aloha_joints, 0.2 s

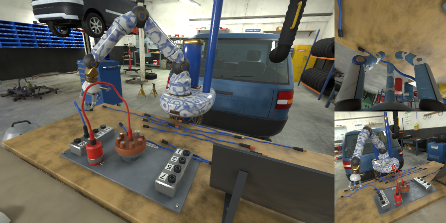R joints 46 39 1 97 -24 36 -28, 400 -415 114, -4 -28 -96, 100 3 -5, 27, tips 0 -22 147, 18 11 146, -19 11 147. Torso joints 585. Base. Camera 965 318 432, -84 -37 -39, -42 91 3
[0.796, 0.682, 0.025, 1.695, -0.421, 0.631, -0.494, 0.19, 0.000, -0.022, 0.147, 0.018, 0.011, 0.146, -0.019, 0.011, 0.147, 0.585, 0.000, 0.000, 0.000]

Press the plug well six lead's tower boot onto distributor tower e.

[0.884, 0.806, 0.041, 1.486, -0.476, 0.828, -0.754, 0.19, 0.000, -0.022, 0.147, 0.018, 0.011, 0.146, -0.019, 0.011, 0.147, 0.585, 0.000, 0.000, 0.000]
